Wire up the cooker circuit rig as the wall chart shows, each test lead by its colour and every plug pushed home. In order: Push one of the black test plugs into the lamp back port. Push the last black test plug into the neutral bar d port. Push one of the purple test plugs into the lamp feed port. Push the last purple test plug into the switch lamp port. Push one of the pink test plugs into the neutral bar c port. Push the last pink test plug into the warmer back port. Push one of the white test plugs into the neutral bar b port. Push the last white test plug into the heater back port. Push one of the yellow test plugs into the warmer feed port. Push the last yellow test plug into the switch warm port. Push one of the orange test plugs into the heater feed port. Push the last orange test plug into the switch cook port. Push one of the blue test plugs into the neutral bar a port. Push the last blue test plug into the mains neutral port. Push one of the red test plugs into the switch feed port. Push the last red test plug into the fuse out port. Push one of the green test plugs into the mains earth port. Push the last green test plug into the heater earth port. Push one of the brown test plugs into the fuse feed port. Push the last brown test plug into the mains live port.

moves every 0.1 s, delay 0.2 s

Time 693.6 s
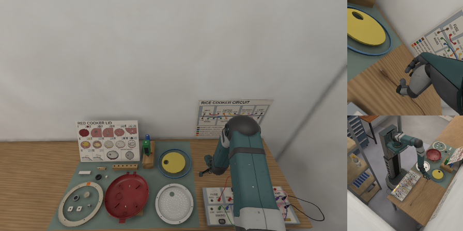C541 R553734387512599502492499600012t517528607i517566608m507544574e551598337

R498510503
hold
R500500500
hold
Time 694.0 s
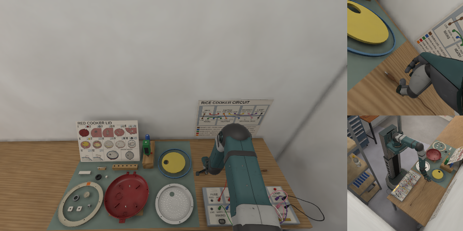C541 R552742390509600500495500600012t517528607i517566608m507544574e551604339

hold
R497510501500501501500
R494519501
R493526501500500501500
R494526502500500501500
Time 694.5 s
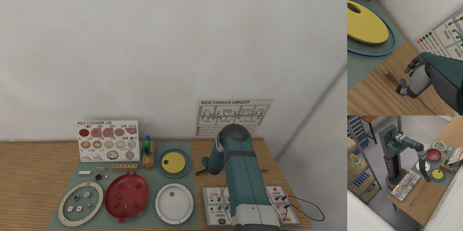C541 R551745390508600500495500600012t517528607i517566608m507544574e550608340

R497521501
R499513500
hold
hold
